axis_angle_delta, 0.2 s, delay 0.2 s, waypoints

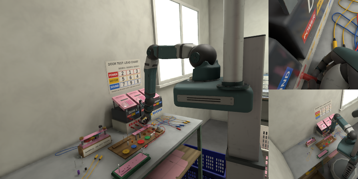R 566 -181 35, 58 40 -71, -18 -79 -59, 0, tips 17 37 106, 18 58 108, 6 46 62. Camera -76 733 527, 58 -79 -18, -81 -57 -10

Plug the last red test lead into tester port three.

position: 0.0 0.0 0.0; rotation: 0.80 -0.55 0.24 0.2; thumb: 0.0 -0.2 0.0; index: 0.0 0.2 0.0; middle: 0.0 0.0 0.0
